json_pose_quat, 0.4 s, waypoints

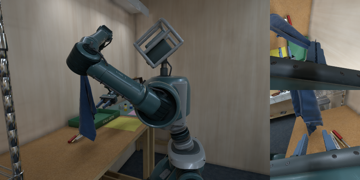R 425 -101 186, 21 93 -31, 98 -22 1, 40. L 448 57 442, 69 -14 -71, 69 -19 70, 2. Base. Camera 7 837 434, 20 -97 -14, -98 -20 -2
{"right": {"position": [0.425, -0.101, 0.186], "rotation": [0.364, -0.630, -0.509, -0.459], "gripper": 0.040}, "left": {"position": [0.448, 0.057, 0.442], "rotation": [0.290, 0.731, 0.567, 0.246], "gripper": 0.002}, "base": [0.000, 0.000, 0.000]}

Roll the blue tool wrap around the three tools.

{"left": {"position": [0.448, 0.058, 0.442], "gripper": 0.005}}
